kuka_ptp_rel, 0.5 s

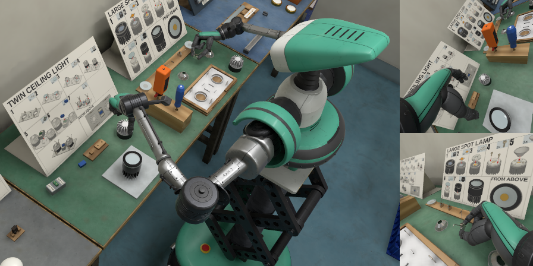R joints 47 55 -55 64 138 -50 -36, 562 -278 47, -10 72 -69, 95 28 15, 7, tips 15 30 124, 16 59 126, 6 44 68, -10 41 60, -22 40 55. L joints 67 91 -57 117 99 -57 -11, 447 321 222, 1 0 -100, -81 58 -1, 83, tips 15 2 125, 24 -95 125, 7 -96 125, -10 -41 66, -21 -39 59. Torso joints 269. Base. Camera -141 1099 1384, 25 -59 -77, -80 -57 18

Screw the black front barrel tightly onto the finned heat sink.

R: PTP_REL {A1 -1.14, A2 -3.26, A3 0.97, A4 -5.77, A5 1.59, A6 -2.03, A7 -0.93}
R: GRIP(0.0)
L: GRIP(82.6)
